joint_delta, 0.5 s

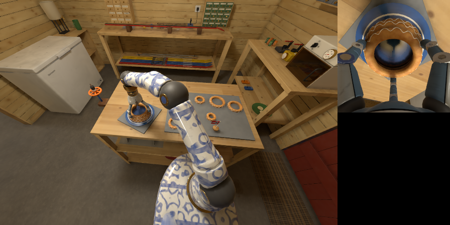R joints -34 49 19 65 -15 68 -37, 476 412 925, 0 0 -100, 0 100 0, 128, tips 0 -72 147, 62 35 147, -63 35 147. Torso joints 512. Base. Head 6 53. Camera 14 158 1528, 60 6 -80, 10 -100 0

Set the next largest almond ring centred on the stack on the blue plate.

R504491502500502508497514t500492499i506504500m494504500 B500500500 E500500
